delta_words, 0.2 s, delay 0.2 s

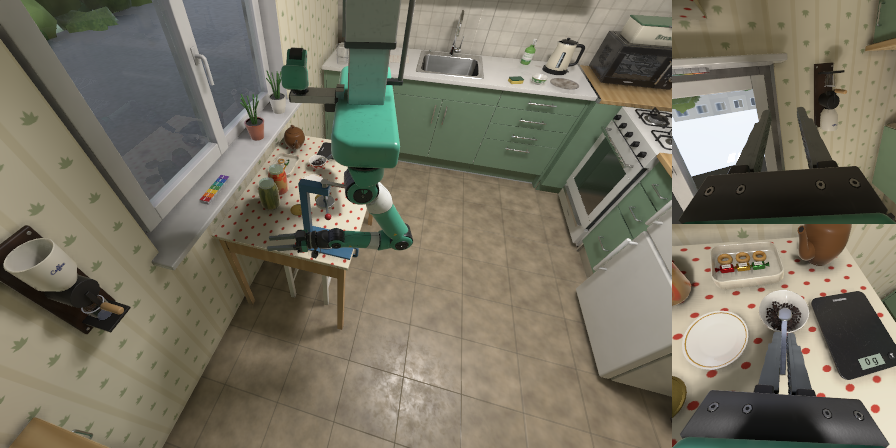R -38 1060 1476, -59 70 41, 56 -1 83, 8. L -243 888 696, -99 10 -1, 1 0 -100, 38. Base. Camera 1174, 0 75 67, 100 0 0

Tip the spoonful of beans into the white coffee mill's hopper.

R left 13 down 11 away 1 tipnear 10 cw 3 tipright 5 close 8 B500500500
